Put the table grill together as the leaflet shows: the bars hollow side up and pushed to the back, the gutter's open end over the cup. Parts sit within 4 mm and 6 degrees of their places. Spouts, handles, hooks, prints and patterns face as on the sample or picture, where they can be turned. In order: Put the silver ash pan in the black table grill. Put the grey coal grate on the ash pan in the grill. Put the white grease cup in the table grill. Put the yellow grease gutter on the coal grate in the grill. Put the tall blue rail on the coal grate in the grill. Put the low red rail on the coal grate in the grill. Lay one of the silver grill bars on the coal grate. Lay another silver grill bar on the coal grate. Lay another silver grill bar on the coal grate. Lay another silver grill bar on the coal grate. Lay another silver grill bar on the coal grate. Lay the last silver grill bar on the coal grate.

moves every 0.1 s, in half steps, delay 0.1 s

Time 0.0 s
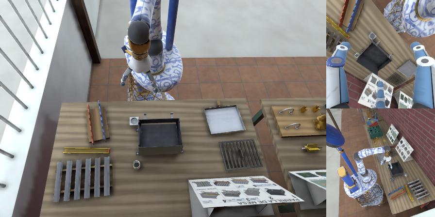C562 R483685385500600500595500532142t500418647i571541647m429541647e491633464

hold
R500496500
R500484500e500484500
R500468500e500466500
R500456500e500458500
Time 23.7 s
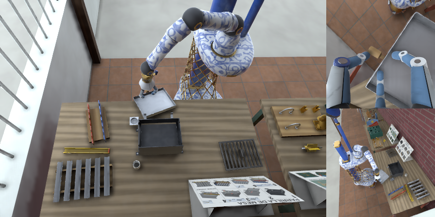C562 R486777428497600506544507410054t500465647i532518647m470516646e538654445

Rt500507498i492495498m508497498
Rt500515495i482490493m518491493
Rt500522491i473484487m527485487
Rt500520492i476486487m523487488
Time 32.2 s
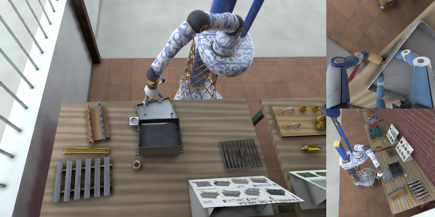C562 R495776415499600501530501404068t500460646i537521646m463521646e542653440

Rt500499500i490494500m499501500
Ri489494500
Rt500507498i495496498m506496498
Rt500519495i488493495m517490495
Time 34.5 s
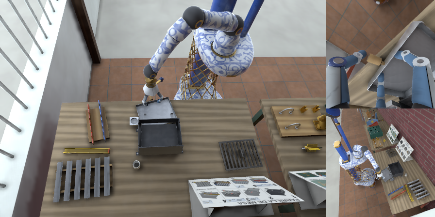C562 R494776414503600492532491406072t500455647i538522646m463522646e538653446

Ri502500500m497500500
R498500499
R496500499m500500501
Rm501500500
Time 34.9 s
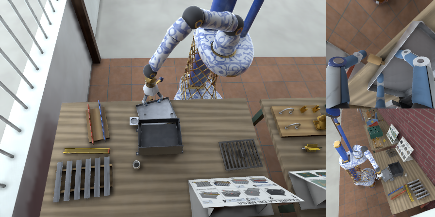C562 R493776414503600492532491406074t500455646i540522647m460522646e538653447

Ri499500500
hold
Ri498500500
Rt500503500i497499500m502499500
Rt500508500i493496500m507496500
Rt500512500i489494500m510494500
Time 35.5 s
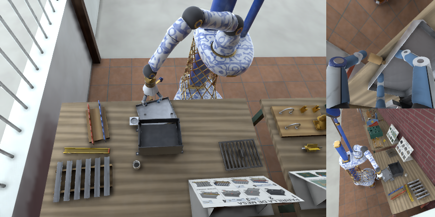C562 R493776414503600492532491406071t500457646i538522647m462522646e537653447

Rt500512500i489494500m510494500
Rt500499500i501500500m510494500
Rt500505498i495496498m505496498
Rt500514496i484490495m514490495
Rt500523493i475485490m522486491
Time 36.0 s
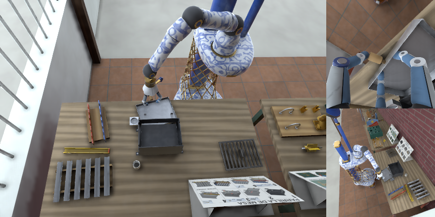C562 R493776414503600492532491406060t500461647i533519647m468519647e537653447

Rt500525492i476484490m523484490
Ri482484491m519484491
Ri485483492m515484492
R500500500t500523492i486483492m514483492
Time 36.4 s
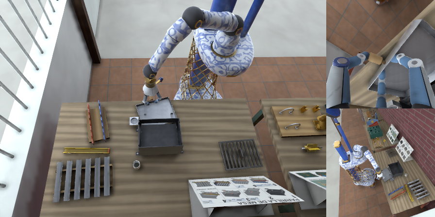C562 R493777414503600492532492406049t500463647i524518645m475518645e538653446

hold
R502500501i487482492m513482492
R504498511500504500500
R508496519500508500500i482485490m518486490
R513494525500512500500
R518494529500516500500
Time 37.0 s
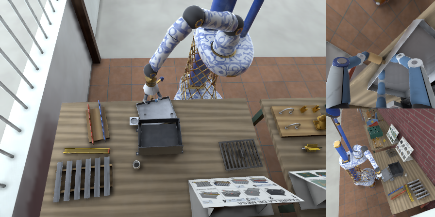C562 R494776417502600492529492405049t500462646i524518645m475518645e538652447

R526492528500522500500
R531488522498528499500
R524474508498522499500
R513462500498514499500
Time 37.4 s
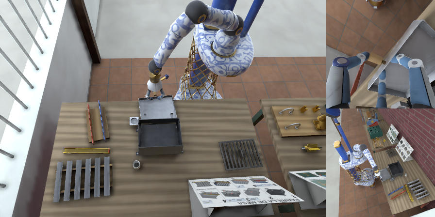C562 R499775422501600492513492401048t500463646i523519645m478519644e541647448

R504468495
R501478496498502499500
R500488497
R500494500497500500500
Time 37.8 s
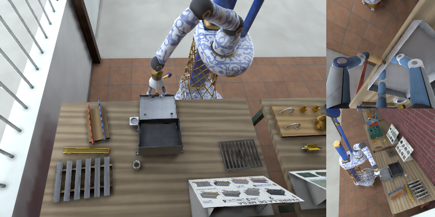C562 R501769422501600492506492401048t500463646i523519645m478519644e544642449

R500498500496500499500
hold
hold
R501496493
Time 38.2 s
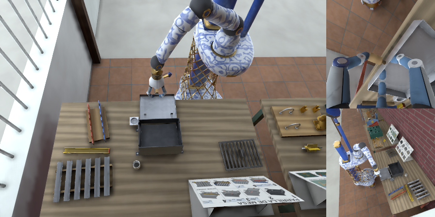C562 R501768422501600491506491401048t500463646i523519645m478519644e544642450

R501494486
R502494484
R502496484
R501498486
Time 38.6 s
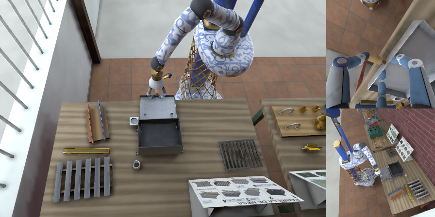C562 R501768419501600491506491401048t500463646i523519645m478519644e545642448

R500498487
R501498488
R502498491
R502498491
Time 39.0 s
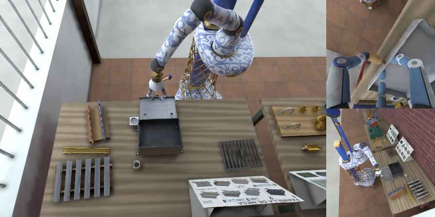C562 R501768417501600491506491401047t500463646i522518644m478518644e545642447

Ri486486492m513486493
hold
hold
hold
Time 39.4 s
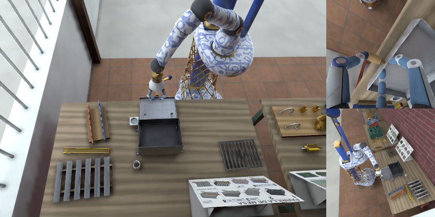C562 R501768416501600491506491401045t500461646i520517644m480517643e545643446

R499496494
hold
hold
hold
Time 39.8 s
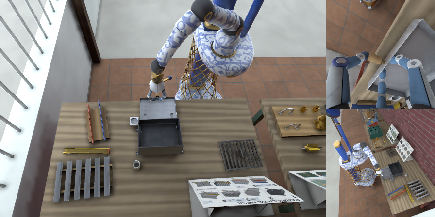C562 R501768415501600491506491401045t500462646i520518644m480518644e545643446

hold
R501498488t500522494i489487494m511488494e507504485
R502500474t500521494i490488494m509489495e508508476
R504500460t500520495i491489495m508489496e506512476
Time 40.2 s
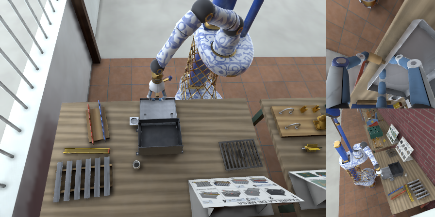C562 R501768414501600491506491401045t500462646i520518644m480518644e546643445

R504500450t500519495i492489495m507489496e507516475
R504500442t500518495e508518473
R507500439i493489496m507490496e507520472
R505498441e508518473
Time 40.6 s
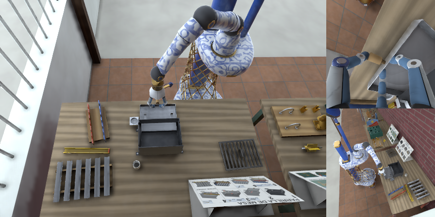C562 R502768402501600491506491401046t500462646i520518644m480518644e548646438

R504498442e508520473
R505498445t500517496i493490496m506490496e507522475
R504498450e506520479
R503498464e502516484
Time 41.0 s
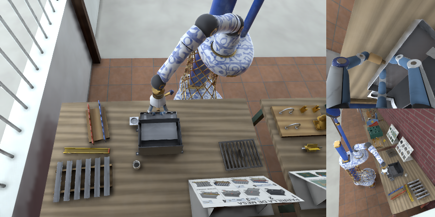C562 R503768390501600491506491401046t500462646i520518644m479518644e550651432

R502498478e502508491
Re498502499
hold
hold
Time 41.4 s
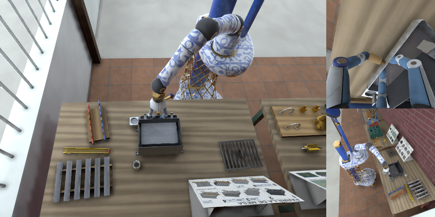C562 R503768386501600491506491401046t500462647i520518644m479518644e551653430

R500498500
R500500500500500500500i493492496m507492496
Rt500512497i498495498m502495498
R500498500500500500500t500502499i508501501m492501501
Rt500495500i516502502m485505502
